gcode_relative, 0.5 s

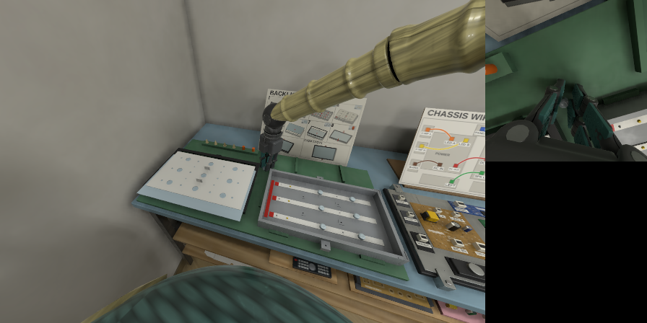R 634 207 32, -1 1 -100, -40 -92 0, 17. Base. Head 30 42. Camera 123 41 522, 64 37 -67, 50 -87 0

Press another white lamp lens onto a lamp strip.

G91 G1 X-5.6 Y-5.6 Z36.5 A0.0 B0.0 C0.0 S8.0
